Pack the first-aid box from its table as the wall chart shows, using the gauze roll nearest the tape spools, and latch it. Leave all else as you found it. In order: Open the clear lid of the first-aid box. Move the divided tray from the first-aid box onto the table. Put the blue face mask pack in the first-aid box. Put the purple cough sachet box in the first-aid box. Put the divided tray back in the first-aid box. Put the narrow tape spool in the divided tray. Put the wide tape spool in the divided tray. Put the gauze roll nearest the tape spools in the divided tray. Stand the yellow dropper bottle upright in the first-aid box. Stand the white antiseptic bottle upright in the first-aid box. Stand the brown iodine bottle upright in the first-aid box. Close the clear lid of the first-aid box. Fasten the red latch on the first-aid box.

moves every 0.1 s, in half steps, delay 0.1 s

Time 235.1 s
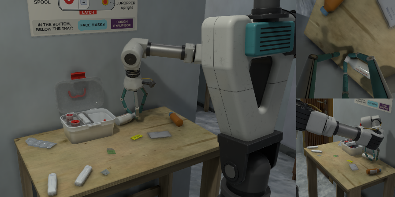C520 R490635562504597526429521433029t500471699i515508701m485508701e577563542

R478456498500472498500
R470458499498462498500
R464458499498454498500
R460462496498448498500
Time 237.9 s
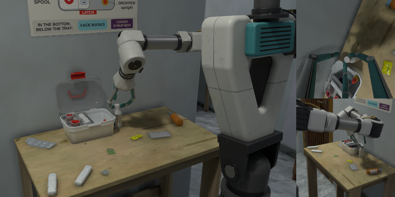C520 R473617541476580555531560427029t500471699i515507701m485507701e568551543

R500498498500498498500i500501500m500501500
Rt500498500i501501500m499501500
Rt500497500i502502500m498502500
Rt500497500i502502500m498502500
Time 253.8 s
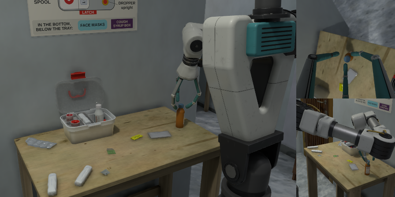C520 R538618546493597524529525407044t500470700i524514699m476513700e630551544

R498496502463500490500
R498496500471500493500t500501500
R498498500480500494500
hold
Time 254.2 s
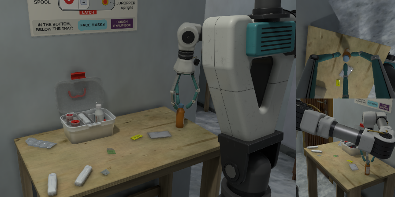C520 R538618546499600503529503404041t500473700i523513700m476513700e628552544

hold
R500498496500500500500
hold
hold
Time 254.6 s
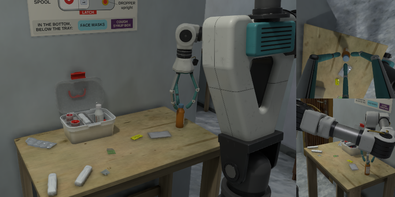C520 R538618545500600500530500404041t500473700i523513700m476513700e627552544

Rt500503500i497499500m503499500
Rt500505500i495498500m505497500
Rt500505500i495497500m505497500
Rt500505500i496497500m505497500
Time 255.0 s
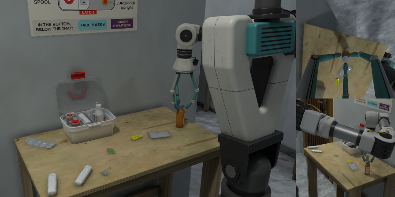C520 R538618545500600500530501404031t500478700i519511700m481511700e627552544

Rt500505500i496497500m505497500
Rt500505500i496497500m505497500
Rt500505500i495498500m505497500
Rt500505500i495498500m505497500
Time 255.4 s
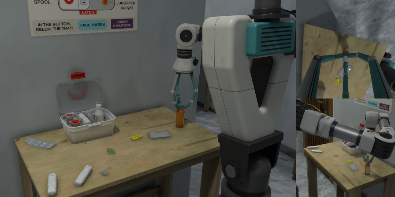C520 R538618545500600500530501404020t500484700i515508700m486508700e627552544

Rt500502499i498499499m502499499
Rt500505498i493495497m508496497
Rt500509496i487492494m513493494
Rt500511496i485491494m515491494
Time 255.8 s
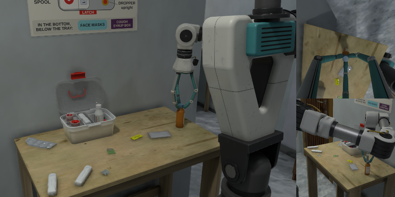C520 R538618545500600500530501404017t500485699i514508699m488508699e627552544

R500494498m514491494
R500484498m513491495
R496468498
R484448495500504500500i487491495e487478509
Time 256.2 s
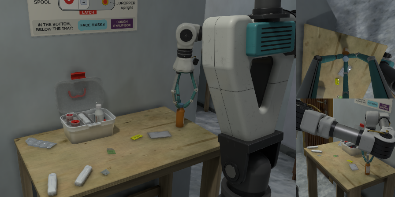C520 R539617545500600500530500404017t500485699i513508699m488507699e627551545

R467432491500508500500
R437428484500514500500
R408432477500520500500
R386442471500526498500
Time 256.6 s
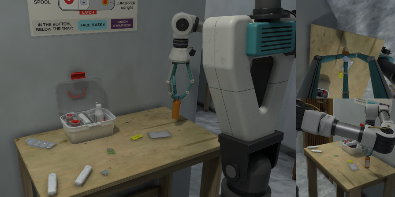C520 R530606544499600500523500403017t500485699i513508699m488507699e617547548

R376450468500528498500e372472516
R372456468500530500500e375460508
R372458468502530502500e377460500
R372460468500530502500
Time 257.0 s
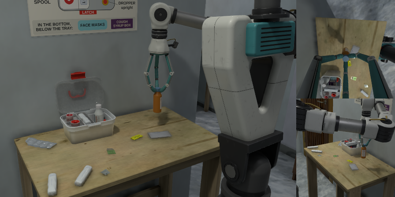C520 R508598539500600500505500400017t500485699i513508699m488507699e594542550

R372464468500530500500e379464486
R372464470500530500500e379454479
R372466470502530500500e380454471
R370468468502530502500
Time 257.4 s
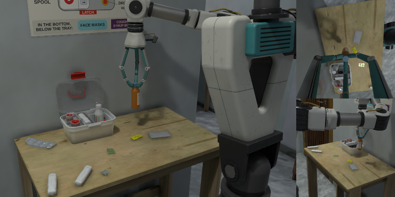C520 R486592534501600500487500401017t500485699i513508699m488507699e572534546

R372480468502530502500
R382500471502528502500
R400520474502524502500
R431532481
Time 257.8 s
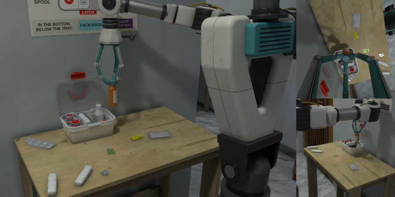C520 R467591529501600500472500404017t500485699i513508699m488507699e556532540

R463534488500508502500
R486522495
R498510498
hold
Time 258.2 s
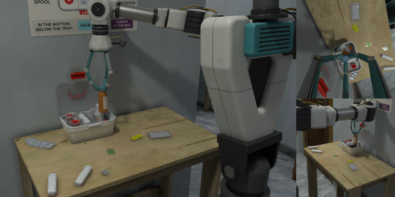C520 R460596528500600500467500406017t500485699i513508699m488507699e549534535

hold
hold
R502508498502500500500
R502522498
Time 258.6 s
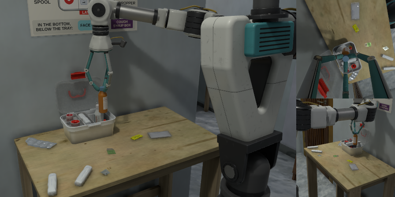C520 R460596528500600500467500405017t500485699i513508699m488507699e549534535

R502544498
R502562498
R502574498
R500574496
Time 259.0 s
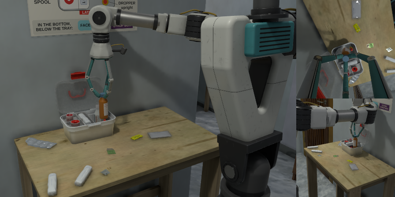C520 R461606528500600501467500406017t500485699i513508699m488507699e550539535

R500562496
R498548496
R500534498
R500522498
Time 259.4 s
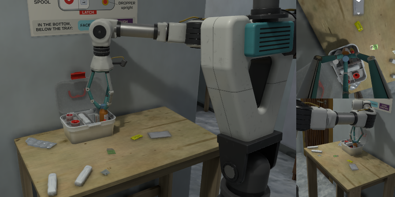C520 R461616528500600501467500406017t500485699i513508699m488507699e550544535

R500512498
hold
Ri487491495m513490495
hold
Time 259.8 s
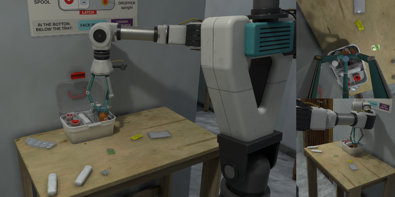C520 R461618528500600501467500406017t500485699i513508699m488507699e550545535

hold
hold
hold
hold
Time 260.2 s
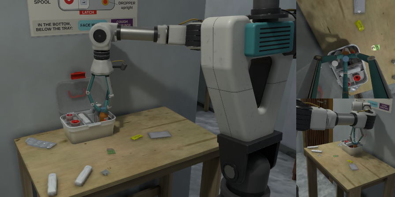C520 R461618528500600501467500406017t500485699i513507699m488506699e550545535

hold
Rt500505499i493495498m507496498
R500498498500502500500t500499500i499500500m501500500
Ri501500500m499500500
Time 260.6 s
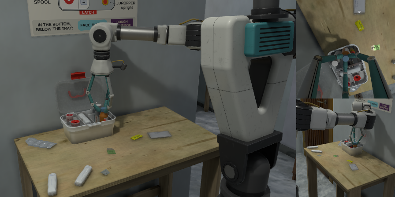C520 R461618528500600501467500406018t500484699i514508700m487507700e550545535

R500496498t500499500i501501500m499500500
R500486498t500499500i502501500m498501500
R498470496502498500500t500498500i502501500m498501500
R494442495504500502500t500495500i503502500m495503500
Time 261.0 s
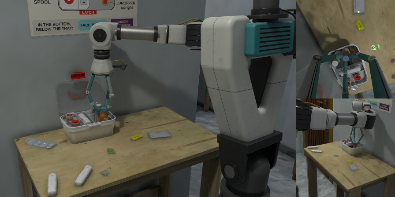C520 R461616528500600501467500406023t500482699i516509700m485508700e550544535

R489416491508502505500
R477396486517508510500t500498500
R466388481525512514500
R454392482532516521500
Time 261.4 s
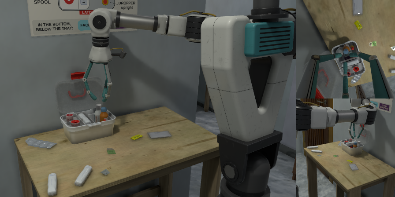C520 R457600527495599509463506407031t500478699i519510700m481510700e549535535

R443400491534516523500
R432414514530516523500
R424428537524514518500
R424446559519510516500
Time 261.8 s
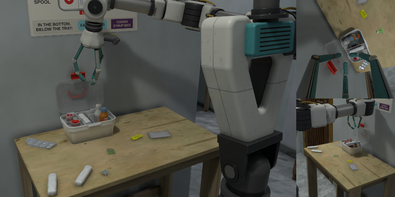C520 R447586528485595526454516413031t500478699i519510700m481510700e545527533

R431462566513506511500
R450478558509504507500
R466486541506502505500
R482492522
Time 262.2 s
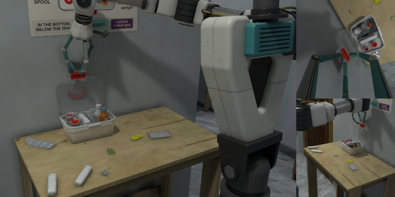C520 R435580540481592533449520416031t500478699i519510700m481510700e538522527

hold
hold
hold
hold
R500508496t500502500i499500499m501500499
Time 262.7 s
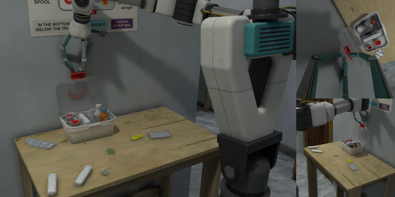C520 R434579542480592534449520416031t500478699i519510700m481510700e538521526

R500518496
R500528498t500501500m501500500
R500530498
R500528498
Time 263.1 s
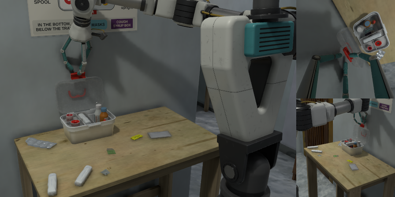C520 R434583542480592534449520416028t500480699i518510699m482510699e538523526

R498524496i500500501
R498516496
hold
R500502498
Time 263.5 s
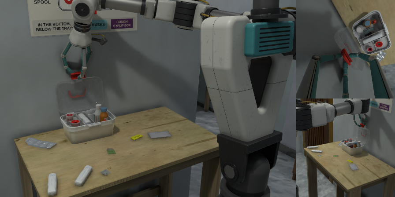C520 R434587542480592534449520416027t500480699i516509699m482510700e538525527

hold
Ri503502501
Rt500502500i499500501m503499500
Rt500505500i497498501m505497500
Rm505497500
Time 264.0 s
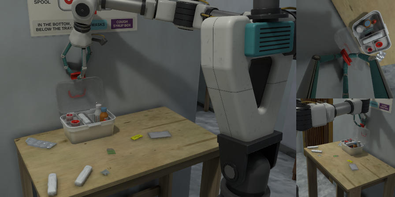C520 R434587542480592534449520416024t500481699i514509699m484510700e538526527

Rt500505500i496498500m505497500
Rt500505500i496497500m505497500
Rt500505500i496497500m505497500
Rt500505500i495497500m505497500
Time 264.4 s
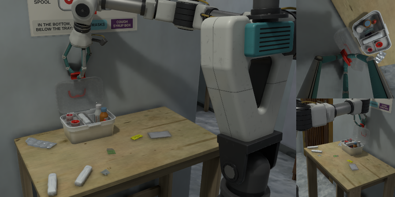C520 R434587542480592534449520416012t500488699i511506700m490506700e538526527

Rt500505500i494497499m505497499
Rt500505500i498499499m506497499
Rt500505500
Rt500502499i495497498m503499499
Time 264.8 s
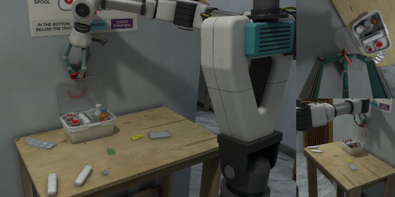C520 R434587542480592534449520416004t500493700i510506701m494503700e538526527

Rt500505497i489494496m507495496
Rt500509496i484491494m512492494
Rt500510496i483490493m513492494
R500496496
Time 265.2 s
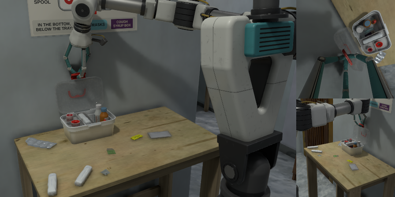C520 R434587542480592534449520416001t500495699i509505700m496503699e538526527

R503496490506502503500
R510496481510502505500
R520496464517502510500
R529498449525500514500t500505498i488493495m509495496
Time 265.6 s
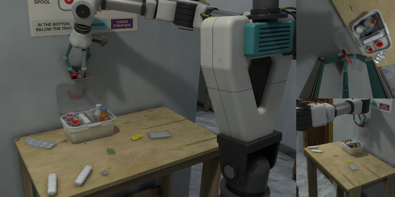C520 R435587540478590537448522417000t500495698i509505700m496503699e540525528

R536502439529500517500
R536506435531500517500
R536510435529500517500t500506498
R534516437531500517500t500507498
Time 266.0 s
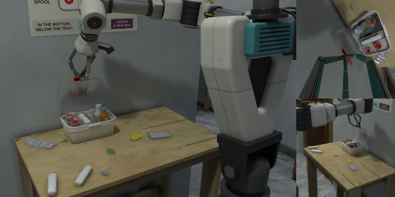C520 R440587532470580552446530422001t500495699i509505700m496502699e544523531

R534520439531500517500t500506498
R534526439531500517500
R532530441529500517500t500508497i486492494m511494495
R532536441529500517500t500506498i488494496m509495497
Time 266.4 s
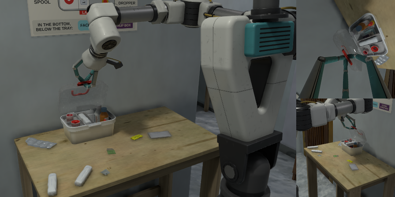C520 R446590523462566565442538428001t500495699i509505700m496502699e541524530

R532546441529502517500
R534556437529502515500i488494495
R534568439519500510500m510495496e465570469
R532576443510500505500e480592478
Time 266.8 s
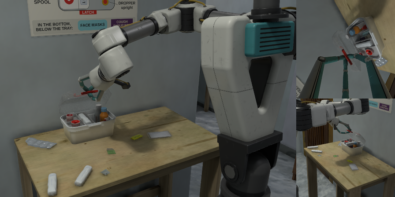C520 R451596515457551574438543434001t500495699i509504700m496502699e536528525

R527580450m509495496e495604485
R522580458e500598484
R515568469e503578486
R510554479500500500500t500508497i486492494m511495496e505556490
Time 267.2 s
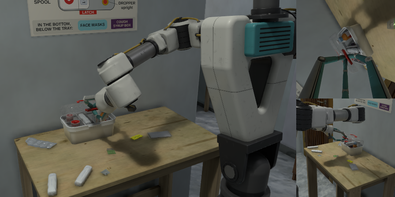C520 R456611506455547576437544436003t500494699i511506701m495501699e533547521

R505536488t500509497i483491493m512495495e505536494
R503524492t500510496i480489491m514494494e504524498
R503516494
R502510496
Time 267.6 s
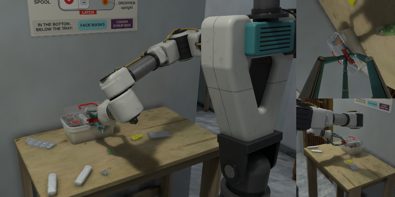C520 R457617504455546577437544436005t500494699i513507702m495501699e534552520

R500506496
R500504496
hold
R500502498
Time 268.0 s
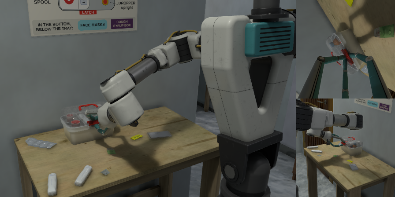C520 R457619504455546577437544436005t500494698i514507702m495501698e534553520

R498502500
R496502504
R493502509
R488502519
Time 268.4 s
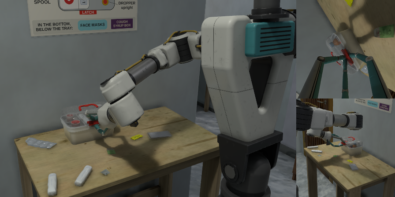C520 R457619504455546577437544436005t500494698i514507702m495501698e534553520

R481502528498500498500
R479502534
R479502534
R481502532
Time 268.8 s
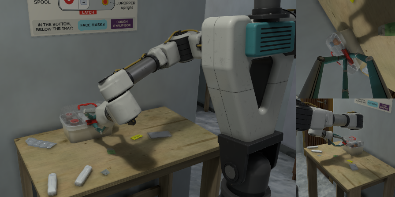C520 R454619508455546577437544436004t500495698i514507702m495501698e535552521

R486502525
R490502517
R495502512
hold
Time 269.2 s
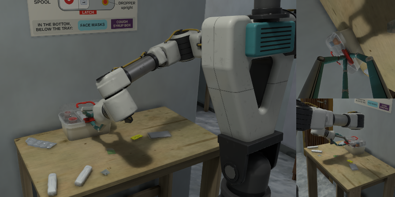C520 R452619511455546577437544436004t500495698i514508702m495501698e535552522

hold
hold
hold
hold
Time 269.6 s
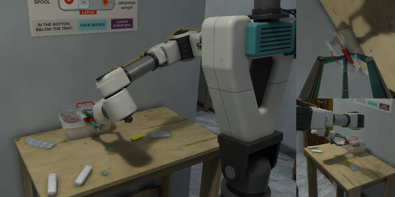C520 R452619511455546576437544436004t500495698i514508702m495501698e536552522

hold
hold
R498498498500500500500
hold
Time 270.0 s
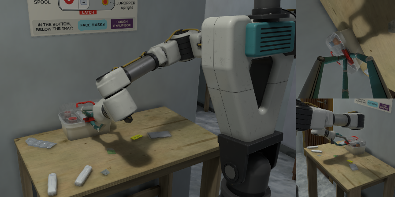C520 R452619511455546576437544436004t500495698i514508702m495501698e536552522

hold
hold
R500498498500500500500
hold
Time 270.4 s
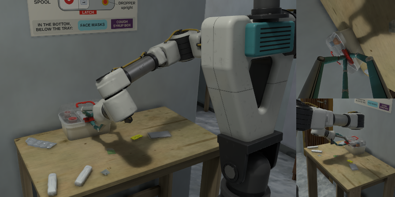C520 R452619511455545577437544437004t500495698i513508702m495501698e535552522

hold
Rt500509497m513495495
Rt500508497m512496495
R498500500t500506498i482490492m510497496
R498502504496502500500t500497500i491495495m500502499
R497502506494502499500t500487501i501501497m490509501
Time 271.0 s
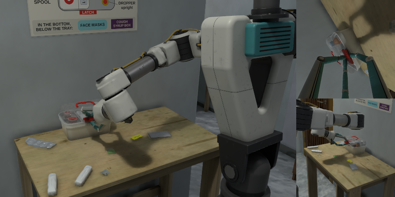C520 R452619511455545577437545437005t500495698i513508702m495501698e535552521

Rt500484502i504503498m486511502
Rt500484503i504503499m486511503
Rt500489502i504503499
R500500498498500498500i501501500m497501501
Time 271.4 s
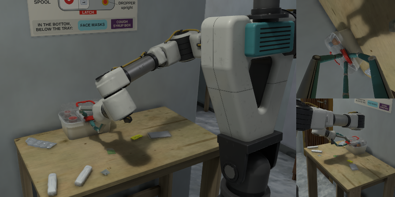C520 R452619512455547576436543436030t500478699i517510700m482512700e536552522

R501500494496500496500t500498500i498499500m500499500
R503500490495500493500t500506498i492495498m506495498
R503500488491502493500t500511497i488493496m512492496
R505500484491502493500t500512497i487492495m513492495
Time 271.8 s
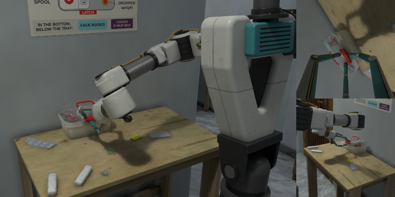C520 R452620511456549575437543436028t500477699i515509699m482511699e536552522

R505500484489504493500t500497502i505503501m497503502
R505500484488504495500t500493503i507504502m493507503
R505502486488504495500i509505503m491508504
R505504486490502495500i503502501m498502501
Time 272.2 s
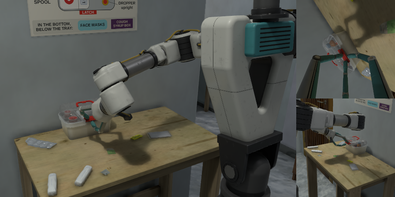C520 R453620509460556573437541434027t500480700i517510699m483510699e537553522

R505508486491502493500m500499500
R503516490492502495500i499500499
R500526496
R498528504
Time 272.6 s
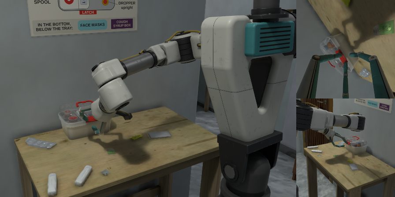C520 R454623507463561570438539432029t500479700i518511699m481510700e537555522

R493526509
R493520509
hold
hold
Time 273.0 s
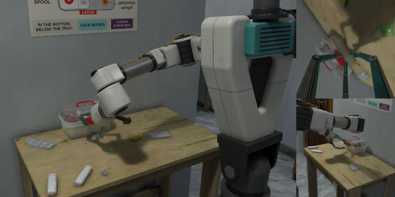C520 R453627509463562570437539432029t500479700i517511699m482510700e537557522

hold
hold
R503488494
R505478486
R513456473
